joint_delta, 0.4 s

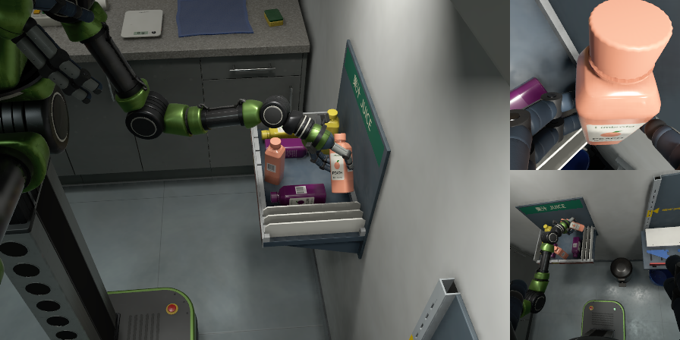R joints 89 91 139 -26 73 -24, 219 -250 1704, 63 20 -75, 11 -98 -17, 126, tips 0 -75 146, 12 74 147, -12 74 147. L joints -11 13 90 25 -37 139, 703 77 1093, 52 -7 -85, 68 -56 47, 45, tips 0 44 145, 12 -19 146, -12 -17 146. Torso joints 823. Base. Camera 400 -858 2090, 6 68 -73, 100 -9 0

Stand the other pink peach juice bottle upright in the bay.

R500500500499500501500 L537465558590421228485t500474496i500522491m500519492 B500500500
